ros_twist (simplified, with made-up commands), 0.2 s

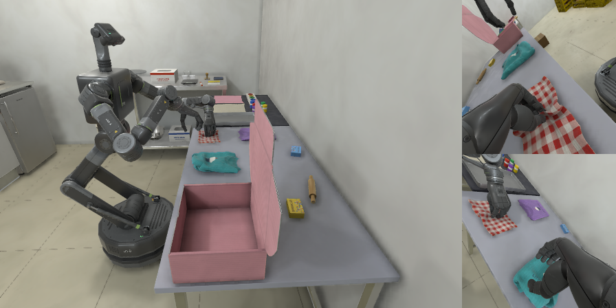R 451 -171 173, 0 1 -100, 91 42 0, 46, tips 15 16 124, 21 77 125, 4 77 125, -12 78 121, -28 79 109. L 514 111 16, 0 -1 -100, -2 100 -1, 0, tips 14 -39 125, 21 -52 126, 3 -52 126, -13 -47 122, -27 -49 109. Base. Camera 606 -1361 635, 4 89 -46, 100 -4 0

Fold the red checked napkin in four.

right_twist: {linear: {x: 0.000, y: 0.000, z: 0.000}, angular: {x: 0.00, y: 0.00, z: 0.00}}
right_gripper: {position: 0.046}
right_thumb: {thumb_x: 0.000, thumb_y: 0.000, thumb_z: 0.000}
right_index: {index_x: 0.000, index_y: 0.000, index_z: 0.000}
right_middle: {middle_x: 0.000, middle_y: 0.000, middle_z: 0.000}
right_ring: {ring_x: 0.000, ring_y: 0.000, ring_z: 0.000}
right_little: {little_x: 0.000, little_y: 0.000, little_z: 0.000}
left_twist: {linear: {x: 0.002, y: 0.000, z: 0.050}, angular: {x: 0.00, y: 0.00, z: 0.00}}
left_gripper: {position: 0.000}
left_thumb: {thumb_x: 0.000, thumb_y: 0.000, thumb_z: 0.000}
left_index: {index_x: 0.000, index_y: 0.000, index_z: 0.000}
left_middle: {middle_x: 0.000, middle_y: 0.005, middle_z: -0.003}
left_ring: {ring_x: 0.000, ring_y: 0.000, ring_z: 0.000}
left_little: {little_x: 0.000, little_y: 0.000, little_z: 0.000}
cmd_vel: {linear: {x: 0.000, y: 0.000}, angular: {z: 0.00}}
